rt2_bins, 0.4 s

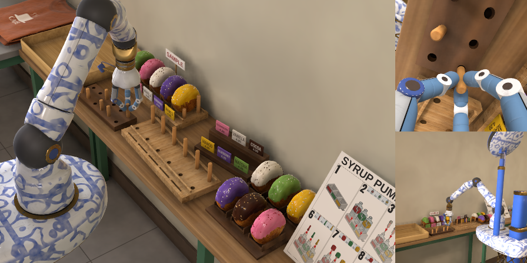R 463 273 63, 0 1 -100, 100 -6 0, 8, tips 0 -11 146, 10 6 146, -11 6 146. Base. Camera -320 -1092 1170, 49 62 -61, 80 -60 3

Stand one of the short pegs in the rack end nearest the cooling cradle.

0 125 93 154 128 128 128 255 128 128 128 129 128 128 128 128 128 128 128 128
